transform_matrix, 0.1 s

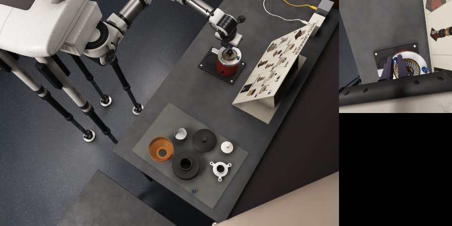R 727 303 146, 7 30 -95, 97 -23 0, 12. Base. Camera 834 -534 1324, -20 33 -92, 94 34 -8
matrix: 0.214 0.974 0.074 0.727 0.927 -0.226 0.300 0.303 0.309 0.005 -0.951 0.146; gripper: 0.012
base: 0.000 0.000 0.000

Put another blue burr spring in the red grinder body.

matrix: 0.214 0.974 0.075 0.727 0.926 -0.227 0.301 0.304 0.310 0.005 -0.951 0.144; gripper: 0.022
